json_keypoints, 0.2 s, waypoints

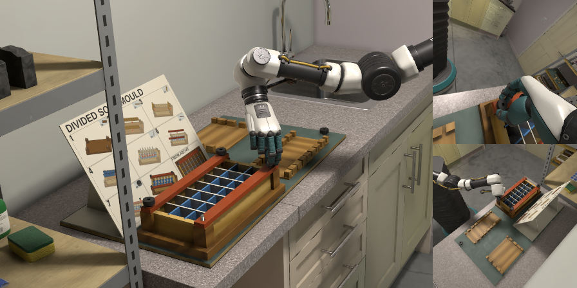R 572 -321 113, 0 0 -100, 12 99 0, 21, tips 16 27 125, 24 63 126, 7 63 127, -10 40 66, -21 39 59. Base. Camera 1198 1099 815, -30 -87 -39, -94 35 -6
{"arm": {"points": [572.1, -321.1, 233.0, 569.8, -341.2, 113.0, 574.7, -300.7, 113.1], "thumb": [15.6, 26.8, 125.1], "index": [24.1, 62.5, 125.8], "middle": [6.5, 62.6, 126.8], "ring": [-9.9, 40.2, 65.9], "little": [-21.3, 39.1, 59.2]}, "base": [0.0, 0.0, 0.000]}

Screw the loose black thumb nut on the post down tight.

{"arm": {"points": [571.9, -321.6, 232.7, 570.4, -334.6, 112.7, 573.6, -309.0, 112.7], "thumb": [15.6, 33.8, 123.0], "index": [23.6, 61.5, 124.8], "middle": [6.5, 59.2, 124.7], "ring": [-9.9, 40.5, 65.6], "little": [-20.9, 39.2, 58.8]}, "base": [0.1, 0.0, 0.000]}
